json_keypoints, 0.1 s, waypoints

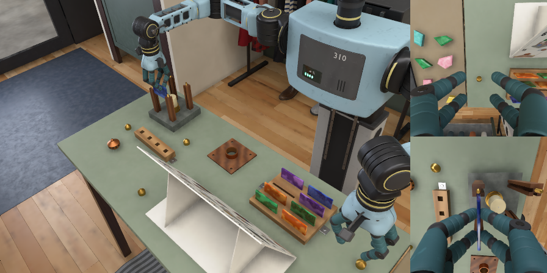R 352 -529 177, 0 0 -100, -100 -5 0, 0, tips 19 -7 130, 19 8 131, -19 8 131, -19 -7 131. L 476 322 252, 0 0 -100, 0 -100 0, 34, tips 19 25 131, 19 -25 131, -19 -25 131, -19 25 131. Base. Camera 902 434 895, -45 -59 -67, -74 67 -10
{"right": {"points": [351.9, -528.6, 297.3, 361.9, -528.0, 177.3, 341.9, -529.0, 177.3], "thumb": [19.0, -7.2, 130.3], "index": [18.6, 7.9, 130.9], "middle": [-18.6, 7.8, 130.6], "ring": [-18.6, -7.3, 130.6]}, "left": {"points": [476.0, 322.3, 371.5, 475.7, 295.5, 251.5, 475.7, 349.4, 251.6], "thumb": [18.6, 25.1, 131.2], "index": [18.6, -25.0, 131.1], "middle": [-18.6, -25.0, 131.1], "ring": [-18.6, 24.8, 131.1]}, "base": [0.0, 0.0, 0.000]}

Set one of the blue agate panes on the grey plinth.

{"right": {"points": [351.1, -528.5, 221.7, 361.2, -527.8, 101.7, 341.2, -528.9, 101.7], "thumb": [19.0, 6.9, 123.2], "index": [18.6, -17.2, 116.5], "middle": [-18.6, -16.0, 116.7], "ring": [-18.6, 15.8, 117.3]}, "left": {"points": [475.9, 322.6, 371.4, 475.7, 296.2, 251.4, 475.7, 349.2, 251.5], "thumb": [18.6, 24.7, 131.3], "index": [18.6, -24.8, 131.4], "middle": [-18.6, -24.8, 131.4], "ring": [-18.6, 25.5, 131.4]}, "base": [-0.1, 0.2, 0.000]}
